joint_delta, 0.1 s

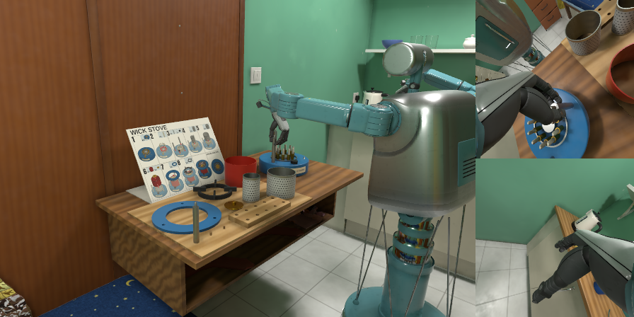R joints 71 99 -37 113 78 -84 44, 424 -521 283, 0 0 -100, 88 -48 0, 96, tips 15 -12 123, 21 106 124, 4 106 125. L joints 107 33 -92 68 107 -103 -128, 570 251 168, 36 9 -93, 89 25 37, 13, tips 16 -31 124, 22 -59 125, 4 -59 125. Torso joints 242. Base. Camera -561 1283 538, 77 -56 -29, -58 -81 2

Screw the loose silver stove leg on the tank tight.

R499500499500500501500500 L516498470522470476261487t499493498i499504499m500502499 B500500500
